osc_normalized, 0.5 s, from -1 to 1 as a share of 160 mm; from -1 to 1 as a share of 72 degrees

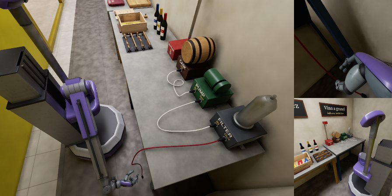R 266 -570 262, 80 53 -29, 56 -83 2, 32, tips 15 23 122, 24 71 123, 7 70 123, -9 31 78, -18 32 70. Base. Camera 295 -737 1522, 22 55 -80, 94 -35 1

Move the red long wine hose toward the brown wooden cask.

[0.296, 0.132, -0.076, -0.002, -0.006, 0.022, 0.40, 0.002, 0.008, -0.002, 0.002, -0.001, -0.003, -0.006, -0.004, -0.001, -0.001, -0.001, -0.002, -0.002, 0.000, 0.004, 0.000, 0.000, 0.000]
